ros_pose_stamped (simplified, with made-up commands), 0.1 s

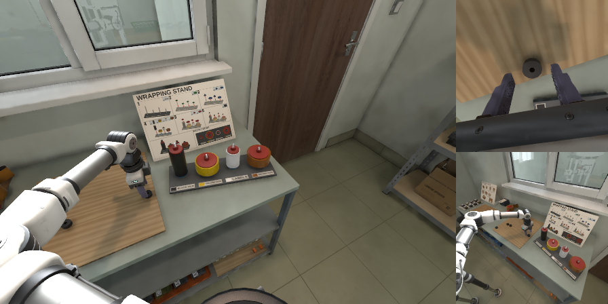R 642 413 58, 2 0 -100, 87 50 1, 52. Base. Camera 251 16 659, 72 15 -67, 20 -98 0
pose: {position: {x: 0.6415, y: 0.4134, z: 0.0577}, orientation: {x: 0.502, y: 0.865, z: 0.004, w: 0.007}}
gripper: {position: 0.0523}
base: {forward: 0.0000, left: 0.0000, turn_left: 0.000}

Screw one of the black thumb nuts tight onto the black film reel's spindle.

pose: {position: {x: 0.6434, y: 0.4124, z: 0.0376}, orientation: {x: 0.502, y: 0.865, z: 0.004, w: 0.007}}
base: {forward: 0.0000, left: -0.0003, turn_left: 0.000}
